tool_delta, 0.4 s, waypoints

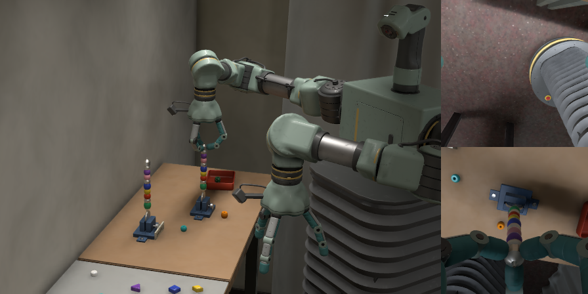R -31 650 1798, 0 100 0, 51 0 86, 13, tips 0 -15 132, 12 7 132, -13 7 132. L 139 642 1202, 0 100 0, -51 0 86, 142, tips 0 82 147, 71 -41 147, -71 -41 147. Base. Camera 844, 1 34 94, 100 -2 0

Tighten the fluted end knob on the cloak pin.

R500499500500500619487t500503498i497499498m503498498 L500500500500500500500 B500500500
